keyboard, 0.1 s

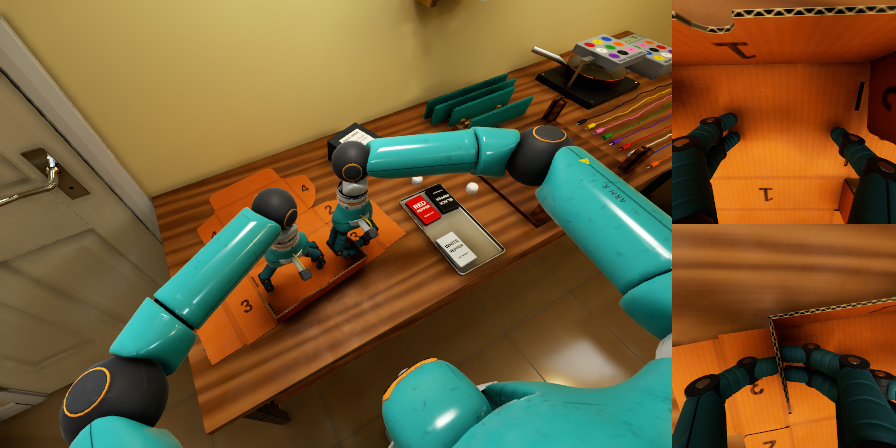R 31 594 346, 3 98 -20, -86 -7 -51, 0, tips 0 -12 128, 12 3 129, -12 6 131. L -102 612 299, 1 100 1, -85 1 -53, 102, tips 0 61 145, 12 -59 147, -12 -57 146. Base. Camera 631, -1 82 58, 100 1 0

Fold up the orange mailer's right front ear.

R> f1 z3 thumb 0 -2 0 index 0 2 0 middle 0 2 0 L> x4
